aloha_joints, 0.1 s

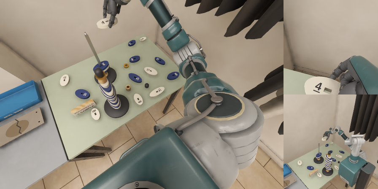R joints 52 41 -20 91 60 -82 37, 646 -218 331, 5 48 -88, 99 -10 1, 32, tips 15 14 124, 15 78 125, 7 45 63, -10 43 56, -22 42 51. Torso joints 713. Base. Head -34 63. Camera 106 -40 654, 37 -25 -89, -57 -82 0
[0.912, 0.715, -0.347, 1.589, 1.043, -1.437, 0.638, 0.34, 0.015, 0.014, 0.124, 0.015, 0.078, 0.125, 0.007, 0.045, 0.063, -0.010, 0.043, 0.056, -0.022, 0.042, 0.051, 0.713, 0.000, 0.000, 0.000, -0.601, 1.101]

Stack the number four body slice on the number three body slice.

[0.944, 0.691, -0.361, 1.608, 1.069, -1.471, 0.632, 0.18, 0.016, 0.035, 0.121, 0.017, 0.057, 0.121, 0.007, 0.045, 0.063, -0.010, 0.043, 0.056, -0.021, 0.041, 0.051, 0.713, 0.000, 0.000, 0.000, -0.601, 1.100]
